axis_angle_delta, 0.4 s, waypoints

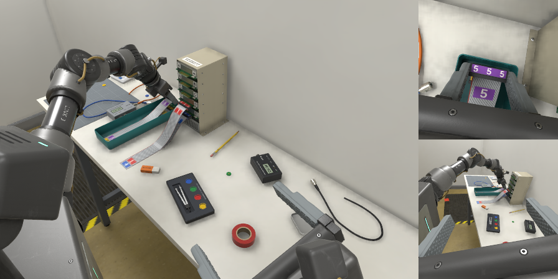R 314 -61 435, 5 98 -20, 94 2 35, 110. L 558 799 61, 51 13 -85, 24 -97 0, 54. Base. Camera 175 -240 748, 36 68 -64, 88 -48 -1

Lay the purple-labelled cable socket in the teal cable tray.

right position: 0.0 0.0 0.0; rotation: 0.62 -0.20 0.76 0.1
left position: 0.6 0.0 -2.9; rotation: 0.22 -0.97 -0.13 0.3; gripper: 4.5
